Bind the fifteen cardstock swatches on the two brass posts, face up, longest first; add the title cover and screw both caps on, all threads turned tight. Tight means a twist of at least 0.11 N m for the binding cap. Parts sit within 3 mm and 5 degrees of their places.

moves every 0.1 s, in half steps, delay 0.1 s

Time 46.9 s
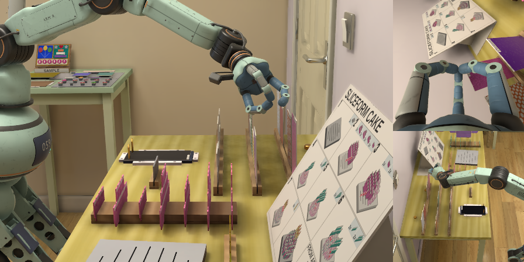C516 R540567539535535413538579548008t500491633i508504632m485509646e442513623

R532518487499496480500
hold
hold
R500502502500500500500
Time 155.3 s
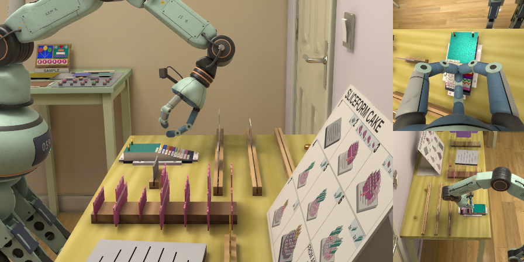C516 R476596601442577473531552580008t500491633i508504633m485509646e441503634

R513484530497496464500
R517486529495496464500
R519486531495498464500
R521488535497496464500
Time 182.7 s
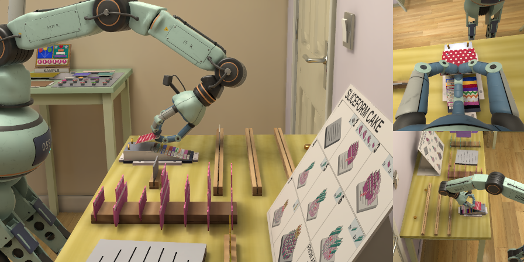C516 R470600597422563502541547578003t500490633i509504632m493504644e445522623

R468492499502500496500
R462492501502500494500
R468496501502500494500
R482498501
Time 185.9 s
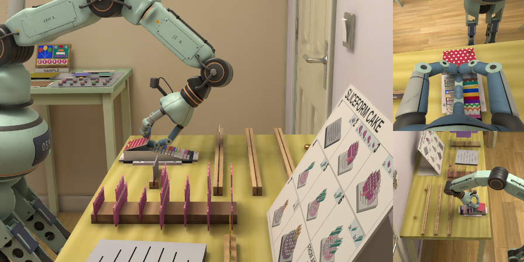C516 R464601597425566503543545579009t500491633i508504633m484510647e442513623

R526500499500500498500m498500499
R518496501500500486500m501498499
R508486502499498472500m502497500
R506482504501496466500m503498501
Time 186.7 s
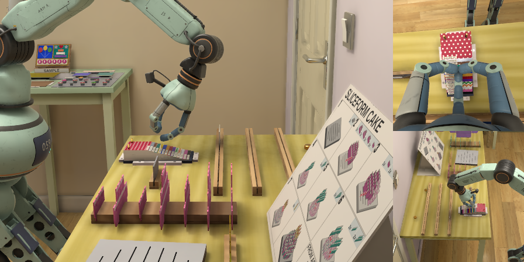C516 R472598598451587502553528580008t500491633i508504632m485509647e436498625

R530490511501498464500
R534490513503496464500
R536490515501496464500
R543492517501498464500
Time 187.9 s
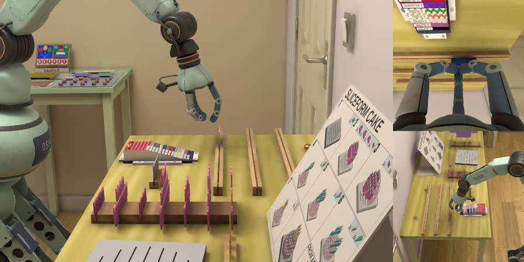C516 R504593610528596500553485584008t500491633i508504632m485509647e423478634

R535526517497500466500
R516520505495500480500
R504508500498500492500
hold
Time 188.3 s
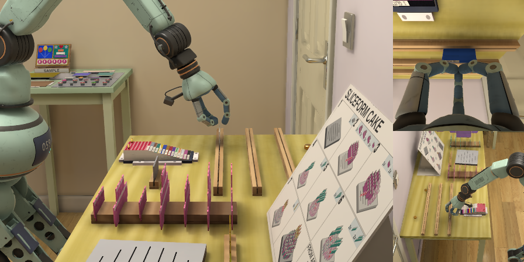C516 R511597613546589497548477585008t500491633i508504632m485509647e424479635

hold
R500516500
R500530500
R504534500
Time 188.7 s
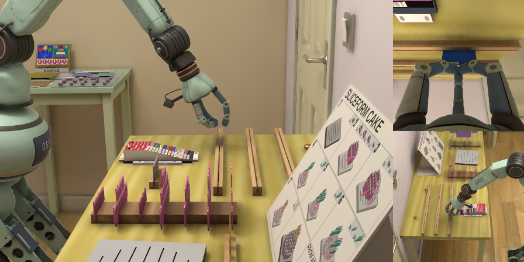C516 R511599613546589498548477584008t500491633i508504632m485509647e424480635

R506526500
R502516500
hold
hold
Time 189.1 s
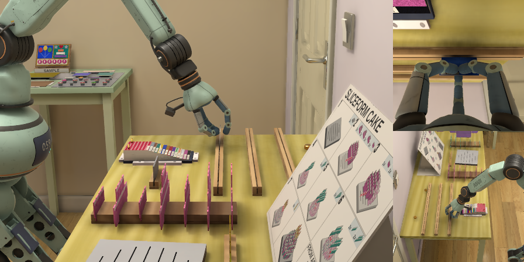C516 R511604613546589498548477584008t500491633i508504632m485509647e427483634

hold
Rm509495495
hold
Rm508495496
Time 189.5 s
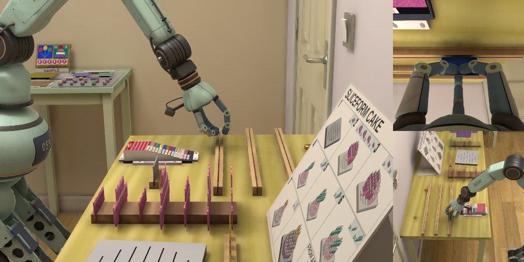C516 R511604613546589498548477584005t500491633i508504632m489506645e427483634

Rm507496497
Rm507496496
hold
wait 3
R502478500500500502500
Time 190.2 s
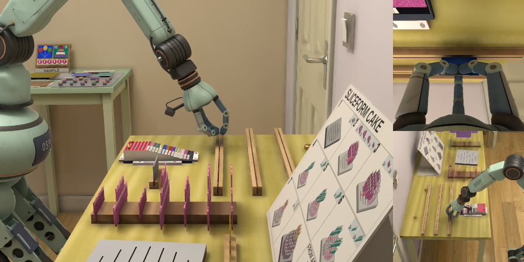C516 R511604613546589498548477584003t500490633i508504632m492504643e427483634

R500460500500500504500
R494460498503500516500
R486470494503502530500
R474480485501502538500
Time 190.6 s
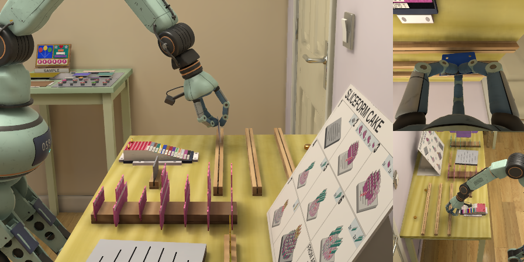C516 R510597613539592499550480584003t500490633i509504633m492504643e425480635

R461488481503502540500
R451492480503502538500
R447496480503502538500
R447498480503500540500
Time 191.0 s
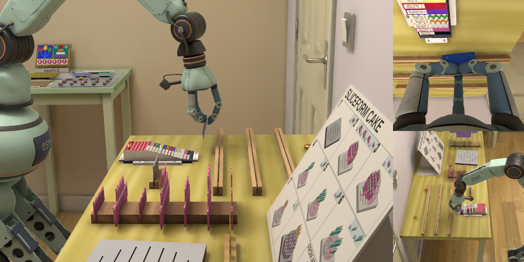C516 R501594609512599500555494583003t500490633i509504633m492504643e426481634

R447500478503500540500
R449502478503502540500
R449502478501502540500
R451502480501502538500
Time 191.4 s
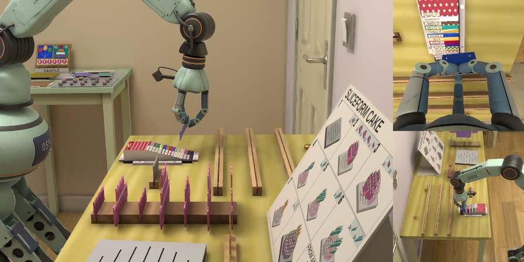C516 R488594604482598502556509582003t500490633i509504633m492504643e429486630

R455504479501504538500
R461504481499504538500
R463506481497504540500
R468508485497504538500
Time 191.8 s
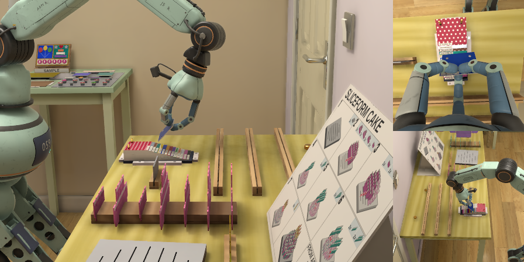C516 R478594599455589502553525581003t500490633i509504633m492504643e434495627

R470514487497504538500
R470524491497504538500
R468532495497504536500
R476524499499502524500
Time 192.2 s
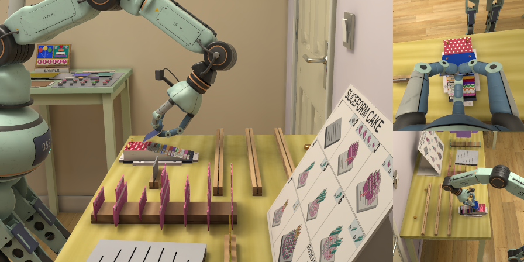C516 R470598597432573503547541578003t500490633i509504633m492504643e441508624

hold
hold
hold
R484496501500500504500
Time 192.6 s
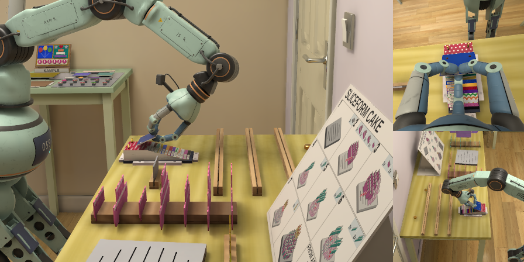C516 R468600597427568503544544578003t500490633i509504633m492504643e443514623

R468492501502500506500
R462494501502500506500
R466498501502500506500
R480500501
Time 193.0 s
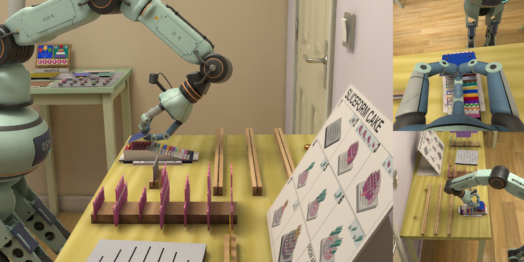C516 R461599597424565503542545579003t500490633i509504633m492504643e442511623

hold
hold
hold
R500504500
R500508500
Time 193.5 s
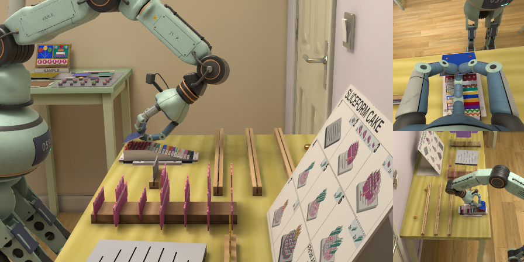C516 R460599597423564504542545579003t500490633i509504633m492504643e441509623

R500510500
R502510502
R502510502
R500508500
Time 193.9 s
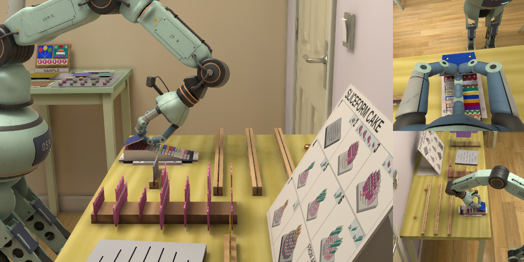C516 R460601597423564504542545579003t500490633i509504633m492504643e441511623

hold
hold
hold
Rm496502500
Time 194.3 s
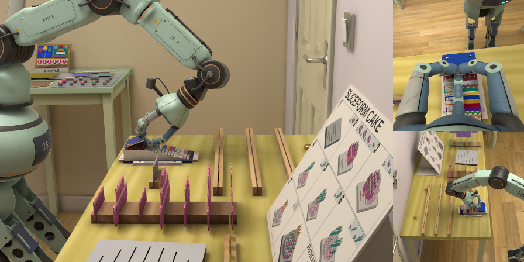C516 R460601597423564504542545579003t500490633i509504633m492504643e442511623

R500502500
Rm496502500
Rm496502500
Rm496503499
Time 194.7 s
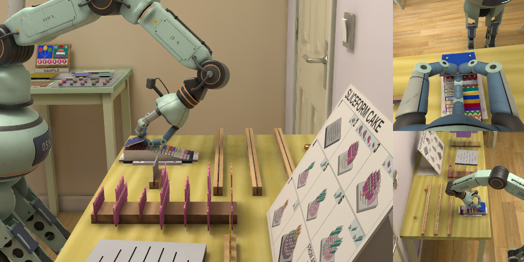C516 R460602597423564504542545579004t500491633i509504633m490505642e442511623

hold
Rm496503499
Rm495504501
Rm493505503
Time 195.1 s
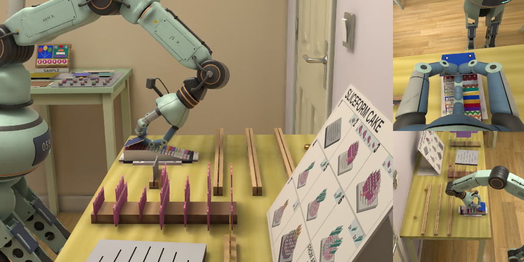C516 R460602597423564504542545579005t500491633i508504633m489506640e442511623

Rm491505504
Rm491505504
Rm491505504
Rm491506504
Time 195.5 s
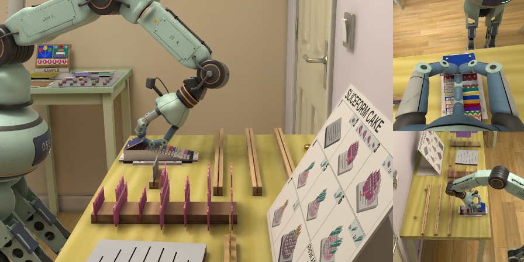C516 R460601597424564504542545579006t500491633i508504633m488507640e442511623

R502502500
R508498500
R516496499
R524500499m492506504
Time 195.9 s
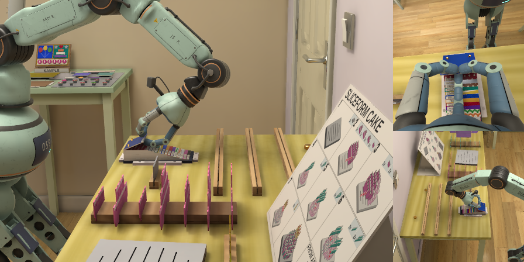C516 R461601597424564504542545579009t500491633i508504633m484509643e442511623

R526502497m496503502
R518496495500500488500m501500501
R506492494501498474500m505496499
R500486488501496466500m505496499
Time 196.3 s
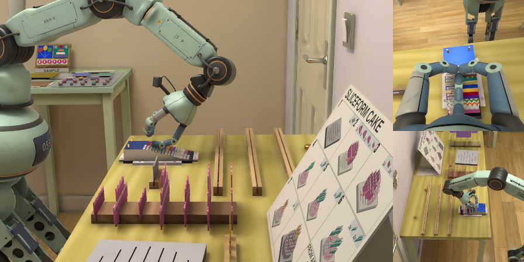C516 R466600596428569504544543579012t500491633i508504633m481512645e442513623

R499486482501496464500m504497500
R501486472501496462500m502499501
R501488466503496464500
R501488462503496464500m500500502
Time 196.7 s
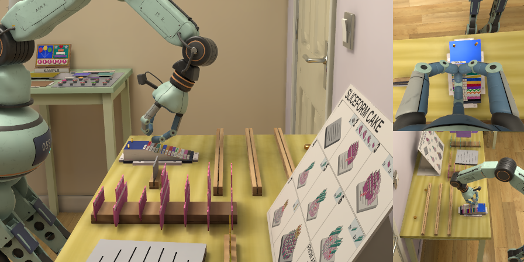C516 R466598592449586503552528581008t500491633i508504633m485509645e434497622

R503490456503496462500
R502490450503496464500
R502490444503496464500
R502492442503498464500
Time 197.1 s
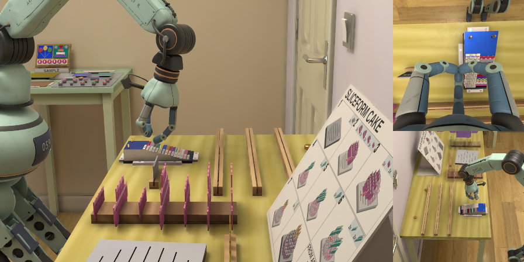C516 R467596582474596504555511583008t500491633i508504633m485509647e425487619

R504492440501498464500
R504494438499498462500
R504496438497498464500
R504498442497498464500
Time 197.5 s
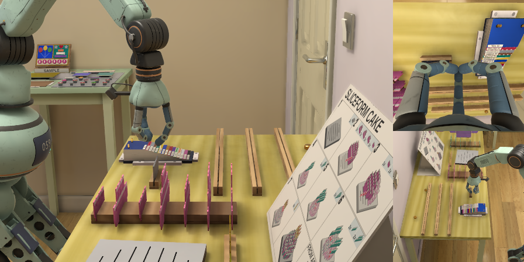C516 R469595568501600505554495584008t500491633i508504633m485509647e417482614

R504502446495500462500
R505506454493502464500
R503512464493502464500
R501520476493502464500
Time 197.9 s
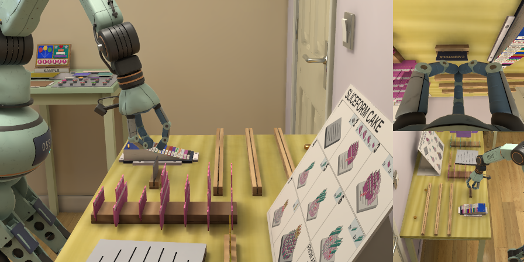C516 R471596557528596501552484584008t500491633i508504633m485509647e411480609

R497524484493502466500
R498516492495500478500
hold
hold
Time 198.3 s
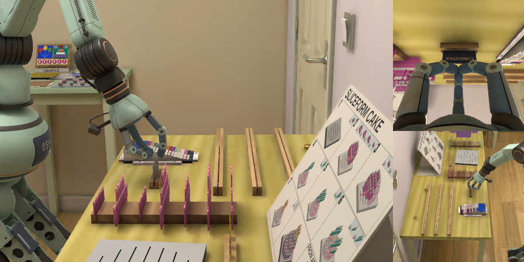C516 R471600554546589498548477584008t500491633i508504633m485509647e409481606

hold
R500500500
hold
R500508500
R502522500
R502532500
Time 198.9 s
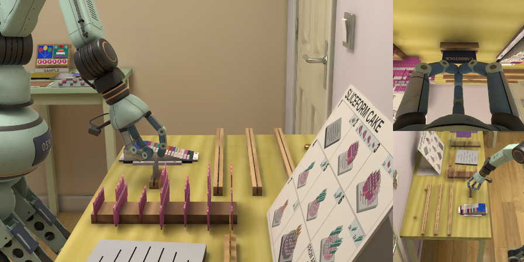C516 R471600554546589498548477585008t500491633i508504633m485509647e409481605

R504532500
R504520500
R502510500
hold
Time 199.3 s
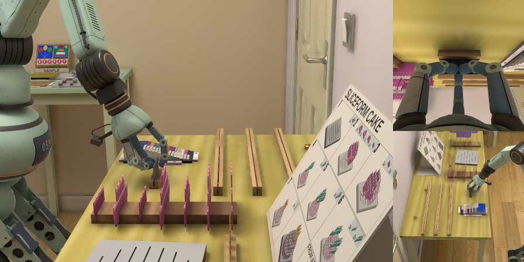C516 R472606554546589498548477584008t500491633i508504633m485509647e411484603

hold
hold
Rm509495496
hold
Rm508495496
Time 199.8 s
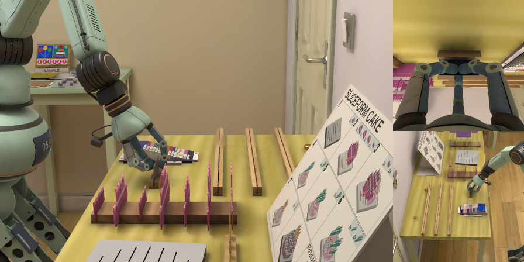C516 R472607554546589498548477585005t500491633i508504633m489506645e411485603

Rm508495496
Rm509495495
hold
Rm508496495
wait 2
R500478500
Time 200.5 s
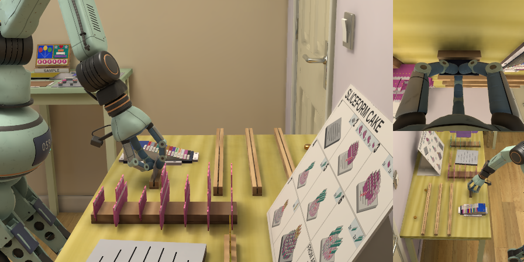C516 R472607554546589498548477584003t500490633i508504633m491505644e411485603

R502460500500500504500
R502464504501502516500
R504478508501502530500
R502484510501502538500
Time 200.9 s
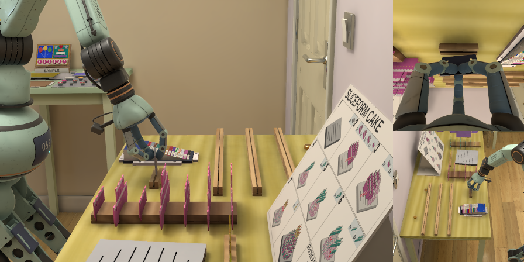C516 R472600555539592498550481584003t500490633i509503633m492505644e410481606

R498486512501504538500
R495488516501504538500
R491490524501502538500
R491492530499502538500
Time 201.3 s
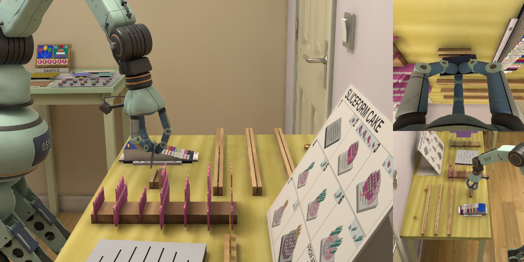C516 R471597558511599498555495583003t500490633i509503633m492505644e414482610

R491492534499502538500
R491494542501502538500
R494496548501502540500
R496496554501502538500
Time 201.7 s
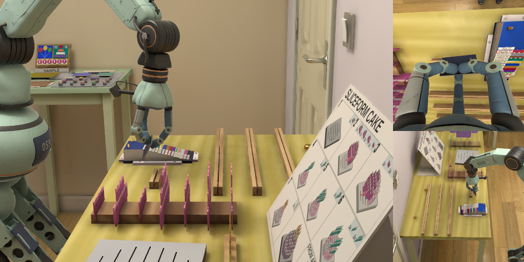C516 R468596566483599498556512582003t500490633i509503633m492505644e420486613

R498496564501504538500
R502500572501504538500
R508502578501506538500
R512508578501506536500
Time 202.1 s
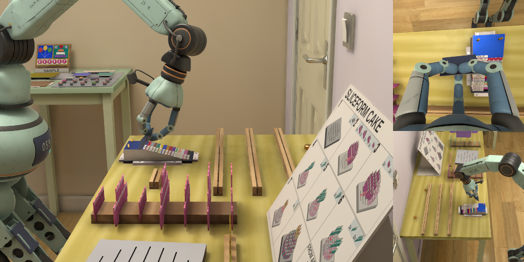C516 R467595581456590498552527581003t500490633i509503633m492505644e429492618

R510514576501506538500
R498526560503508538500
R485532540503508532500
R487524520501504520500
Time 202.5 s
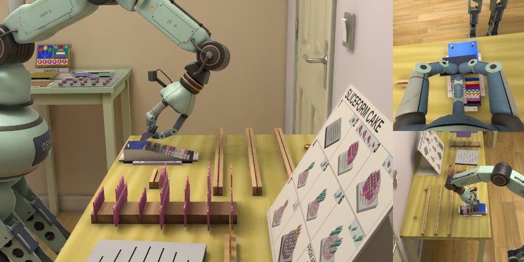C516 R467598595433574502547541578003t500490633i509503633m492505644e439505623

hold
hold
R500500500502500500500
hold
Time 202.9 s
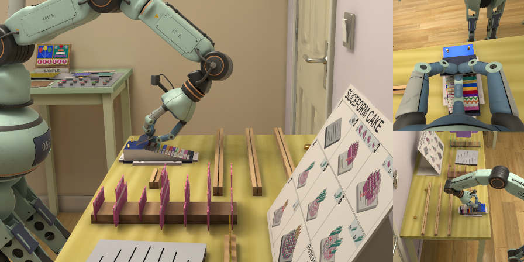C516 R466600597429570502545544578003t500490633i509503633m492505644e441510623

R498498498
R484494499498500498500
R468492501496500496500
R460494503496500494500
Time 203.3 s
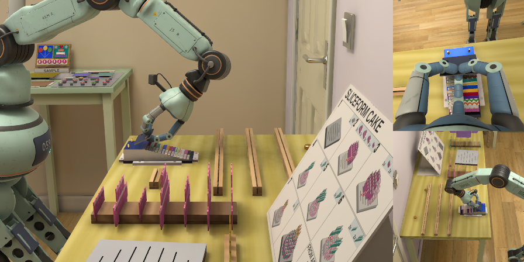C516 R463599597429571502545543578003t500490633i509503633m492505644e441508623

R464496501
R480498501498500498500
R494500500
hold
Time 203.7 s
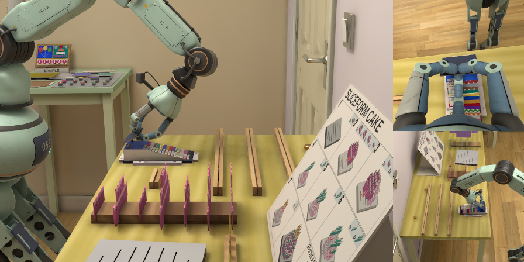C516 R457599597431573500547544577003t500490633i509503633m492505644e437500624

hold
R500504500
R500508500
R500508502
R500508502
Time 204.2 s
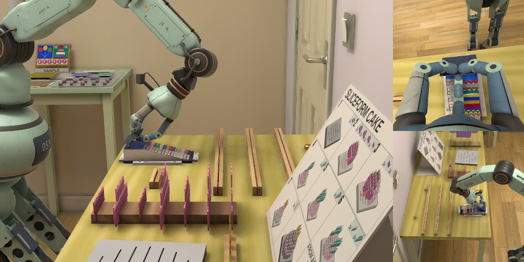C516 R457599597431572500547544577003t500490633i509503633m492505644e437500624

R500510500
R500510500
hold
hold
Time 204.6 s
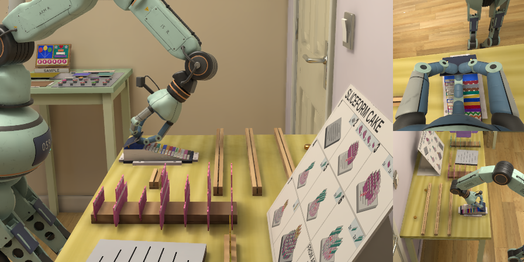C516 R457601597431572500547544577003t500490633i509503633m492505644e438502624

hold
Rm504498498
R502500500i499500500m501500500
Rt500498500i502501500m498501500
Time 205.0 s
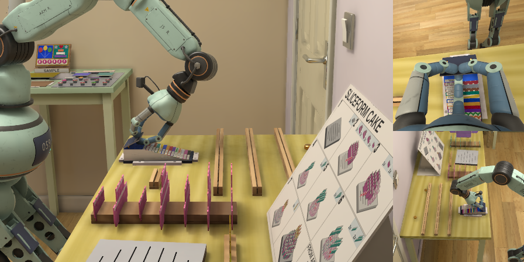C516 R457602597431572500547544577003t500490633i509503633m492505644e438502624

Rt500495500i504502500m496502499
Rt500489500i510506500m487507496
Ri508506500m485508492
Rt500495500i504504500m488507489
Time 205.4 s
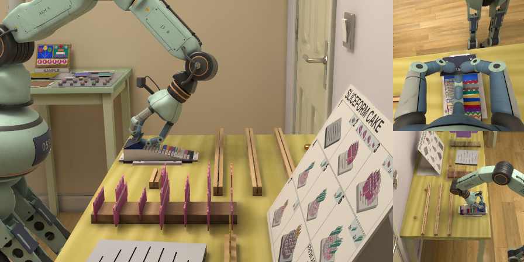C516 R457601597431572500547544577017t500483633i515507633m487507641e438502624

Rm491506490
Rm495504492
Rm496503496
R500500500m499501499
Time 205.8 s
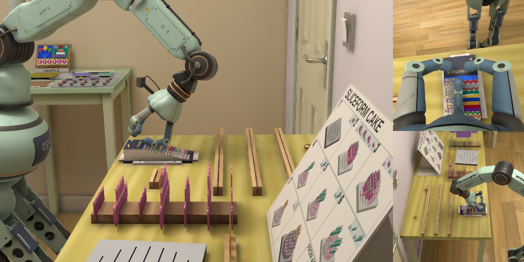C516 R458601597431573500547544577028t500480633i517510633m478513627e438502624

R502498500m501499502
R510492498500500498500m502498504
R520484495500500494500m504497505
R526462489500500486500m504498504
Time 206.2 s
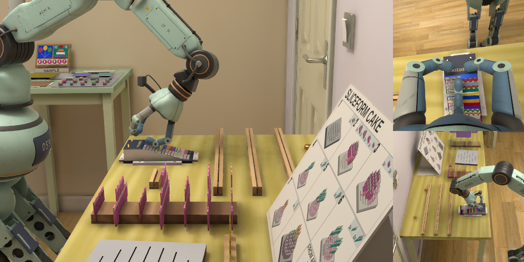C516 R459600597432573500547543577027t500480633i517510633m479512630e438502624

R523436483499498474500m504498502
R521420479499498466500
R523412479497500462500
R517434483497500472500
